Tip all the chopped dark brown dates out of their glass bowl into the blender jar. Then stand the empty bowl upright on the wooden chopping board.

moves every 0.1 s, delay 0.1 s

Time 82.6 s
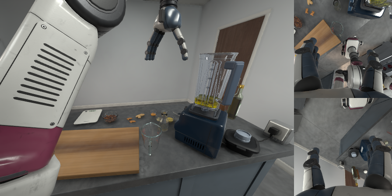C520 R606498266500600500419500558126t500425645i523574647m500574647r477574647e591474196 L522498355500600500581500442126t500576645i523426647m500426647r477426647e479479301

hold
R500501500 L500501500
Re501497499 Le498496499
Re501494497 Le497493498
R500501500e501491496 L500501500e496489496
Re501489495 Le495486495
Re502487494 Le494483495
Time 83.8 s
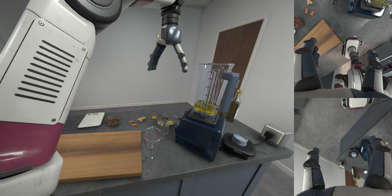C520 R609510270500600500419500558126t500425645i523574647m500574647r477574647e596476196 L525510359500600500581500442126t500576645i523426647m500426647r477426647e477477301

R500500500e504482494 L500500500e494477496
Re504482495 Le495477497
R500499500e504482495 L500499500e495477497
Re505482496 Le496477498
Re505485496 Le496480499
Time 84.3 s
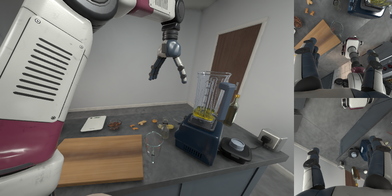C520 R611521272500600500419500558126t500425645i523574647m500574647r477574647e599478195 L526521361500600500581500442126t500576645i523426647m500426647r477426647e476477301

Re504488497 Le497484499
Re502490498 L500499500e498488499
R500499500 Le499491499
hold
hold
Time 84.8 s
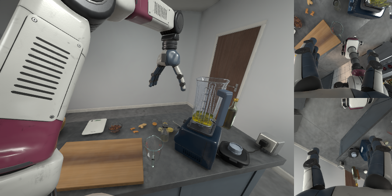C520 R611529272500600500419500558126t500425645i523574647m500574647r477574647e601479194 L527529362500600500581500442126t500576645i523426647m500426647r477426647e475476301

hold
L500499500
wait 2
Lt500501499i500499499m500499499r500499499
Lt500508495i500492496m500492496r500492496
Lt500517489i500482490m500482490r500482490
Lt500523483i500477486m500477486r500477486
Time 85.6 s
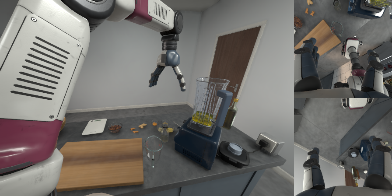C520 R611529272500600500419500558126t500425645i523574647m500574647r477574647e601479194 L526529361500600500581500442126t500577644i523424645m500424645r477424645e475476301

Lt500520484i500480486m500480486r500480486
hold
Li500494495m500494495r500494495
hold
hold
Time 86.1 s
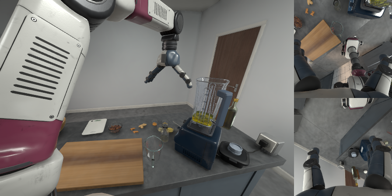C520 R611529272500600500419500558126t500425645i523574647m500574647r477574647e601479194 L526529361500600500581500442126t500601626i523399629m500399629r477399629e475476301

L498502503t500493506i500509505m500509505r500509505
L495505508501499500500t500498502i500501501m500501501r500501501
L491510514502499499500t500491506i500504503m500504503r500504503
L487514520503499499500t500496504i500506503m500506503r500506503
L480519527505497499500i500505502m500505502r500505502
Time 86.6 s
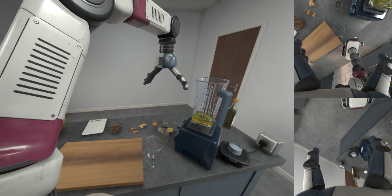C520 R611529272500600500419500558126t500425645i523574647m500574647r477574647e601479194 L524532366501600502582500442126t500596630i523403632m500403632r477403632e474477302

L473525531506496498500t500499502i500504502m500504502r500504502
L468529532507496497500t500498501i500501500m500501500r500501500
L465532531508496497500t500491506i500506504m500506504r500506504
L464533528509496497500t500497503i500502502m500502502r500502502e476499506
L463533525510495498500t500496502i500502501m500502501r500502501e476499505
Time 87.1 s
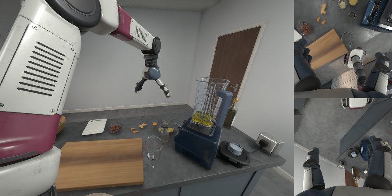C520 R611529272500600500419500558126t500425645i523574647m500574647r477574647e601479193 L508547382505599514586503448126t500591634i523410636m500410636r477410636e465478307

L462534523510495498500t500501499i500499500m500499500r500499500
L461535521511495497500
L460536518511494497500t500502499
L460536516511494496500
L460536514512494496500
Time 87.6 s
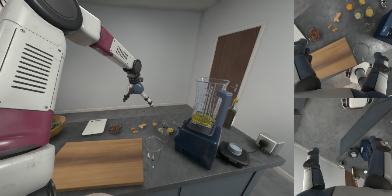C520 R611529272500600500419500558126t500425645i523574647m500574647r477574647e601479193 L488566394508594532590507458126t500591634i523410636m500410636r477410636e454478309

L459537513512493497500
L459537511513493497500
L459538510513493496500
L459538509514493496500
L458539508514492496500
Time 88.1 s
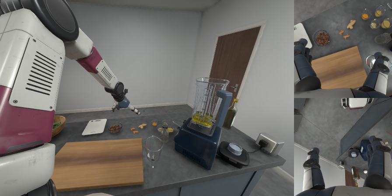C520 R611529272500600500419500558126t500425645i523574647m500574647r477574647e601479194 L466586401510584553595507471126t500592634i523410636m500410636r477410636e448481313

L459539508515492495500
L460539508515492495500e505528531
L461540508516491495500e503535534
L463541508516491495500e495542535
L466539510516492496500
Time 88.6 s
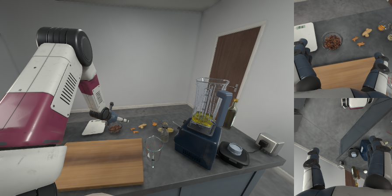C520 R611529272500600500419500558126t500425645i523574647m500574647r477574647e601479193 L445607406507566575599504487126t500592634i523410636m500410636r477410636e449494327

L473535512514493497500
L483526511510494497500
L492516509507496498500
R501500499 L498507505504498499500
hold
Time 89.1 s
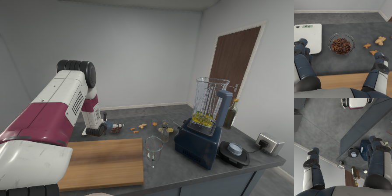C520 R611529272500600500419500558126t500425645i523574647m500574647r477574647e601479193 L435620411502551586600500497126t500592634i523410636m500410636r477410636e443514339

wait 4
L501500500
hold
hold
hold
L500505505t500497503i500504503m500504503r500504503
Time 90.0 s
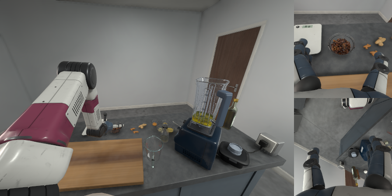C520 R611529272500600500419500558126t500425645i523574647m500574647r477574647e601479193 L435620411502550587600500498126t500592634i523410636m500410636r477410636e443515340

L499511510
L499518516t500499501
L498523520t500498502
L498527525t500498501
L498529528e503536511
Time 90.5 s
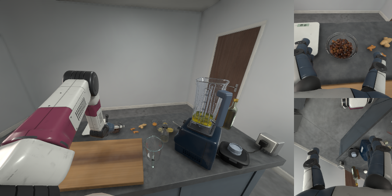C520 R611529272500600500419500558126t500425645i523574647m500574647r477574647e601479193 L434629419502550587600500498126t500589637i523413639m500413639r477413639e442523343

L498527527
L499522523
L500515517
L500510512
L500505506
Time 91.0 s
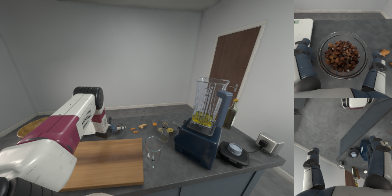C520 R611529272500600500419500558126t500425645i523574647m500574647r477574647e601479193 L434641431502550587600500498126t500588637i523414639m500414639r477414639e443539347

hold
hold
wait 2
Lt500496503i500507504m500507504r500507504
hold
Lt500495503i500506504m500506504r500506504
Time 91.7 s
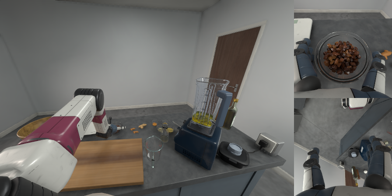C520 R611529272500600500419500558126t500425645i523574647m500574647r477574647e601479193 L434641432502550587600500498126t500587638i523417641m500417641r477417641e443541347

Lt500501499i500505503m500505503r500505503
Li500505503m500505503r500505503
Li500506503m500506503r500506503
Li500506502m500506502r500506502
Li500505501m500501500r500505501
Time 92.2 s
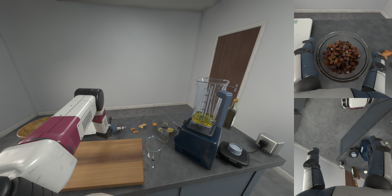C520 R611529272500600500419500558126t500425645i523574647m500574647r477574647e601479193 L434641432502550587600500498126t500586638i523425646m500424646r477425646e443541347

Li500506500r500506500
Li500505500r500505500
Li500505500r500505500
Li500505500r500505500
Li500505500r500505500
Li500499500r500504500
Li500499500r500504500
Lr500504500
Lr500504500
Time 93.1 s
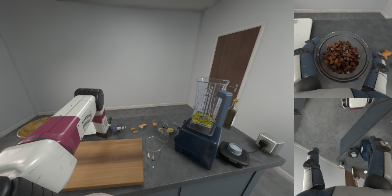C520 R611529272500600500419500558126t500425645i523574647m500574647r477574647e601479193 L434641432502550587600500498126t500587638i523434647m500425646r477440647e443541347

Lr500504500
Lr500504500
Lr500505500
Lr500505500
Lr500505500
Lt500489506i500501500m500503501r500501500
Lt500479509i500504501m500507502r500503500
Lt500474510i500508502m500510504r500506501
Lt500475508i500510502m500510504r500510501
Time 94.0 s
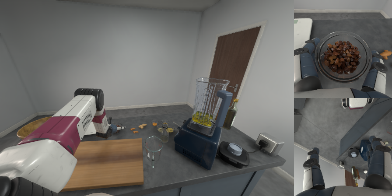C520 R611529272500600500419500558126t500425645i523574647m500574647r477574647e601479193 L434641432502550587600500498126t500582641i523435647m500426646r477447647e443541347

L501496500t500482505i500511502m500510503r500514500
L503489499500502500500m500512503
L508478498501504500500i500512502r500514500
L514469495500506500500t500487504m500509503
L522462493500507500500e502463492
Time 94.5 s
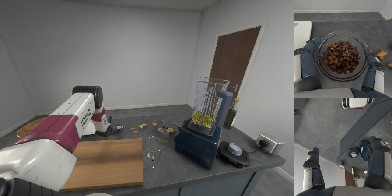C520 R611529272500600500419500558126t500425645i523574647m500574647r477574647e601479193 L436637431504550587600500495120t500569646i523437647m500431647r477447647e443537346

L528457492500508500500e505459489
L532454491500509500500e504457486
L533454491500510500500e504459484
L534454491500510500500
L535455491500509500500
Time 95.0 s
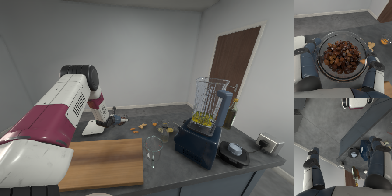C520 R611529272500600500419500558126t500425645i523574647m500574647r477574647e601479193 L450615427517550585598500480122t500570646i523437647m500430647r477447647e444516340

L535455492500509500500t500487503i500513502m500510503
L535455492500510500500
L535455492500510500500
L535456492500510500500e498473479
L536456492500510500500
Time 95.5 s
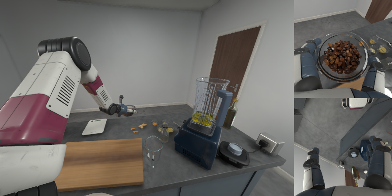C520 R611529272500600500419500558126t500425645i523574647m500574647r477574647e601479193 L469591422531550581593500463120t500570645i523437647m500432648r477448647e444498329

L536456492500509500500
L536457492500509499500t500488504
L536457493500510499500
L536457493500510500500
L537457493500510500500
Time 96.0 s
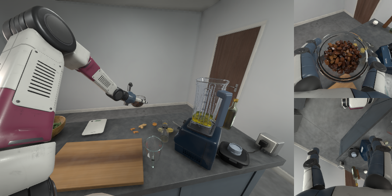C520 R611529272500600500419500558126t500425645i523574647m500574647r477574647e601479193 L488569418545550574585500448121t500571645i523438647m500432648r477448647e439488319

L538458494500510500500
L538458494500510500500
L538459494500509499500
L538459493500509499500e488516511
L540460493500510500500
